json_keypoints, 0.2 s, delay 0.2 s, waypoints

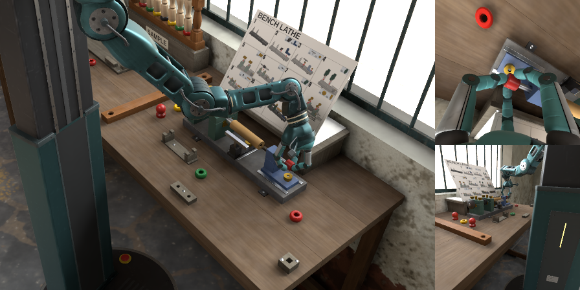R 460 353 103, 0 0 -100, -96 30 0, 19, tips 0 -10 146, 20 11 151, -19 11 150. Base. Camera 812 -753 1093, -37 68 -64, 84 53 7
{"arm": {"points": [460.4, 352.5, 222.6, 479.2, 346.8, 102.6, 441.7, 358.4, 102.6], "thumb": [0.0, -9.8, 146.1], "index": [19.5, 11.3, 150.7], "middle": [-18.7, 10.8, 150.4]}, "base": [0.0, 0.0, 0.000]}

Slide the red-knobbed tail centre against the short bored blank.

{"arm": {"points": [455.2, 353.7, 225.0, 466.9, 350.1, 105.0, 443.6, 357.3, 105.0], "thumb": [0.0, -8.8, 145.7], "index": [1.2, 1.3, 140.7], "middle": [-1.4, 0.8, 140.5]}, "base": [0.2, 0.0, 0.000]}
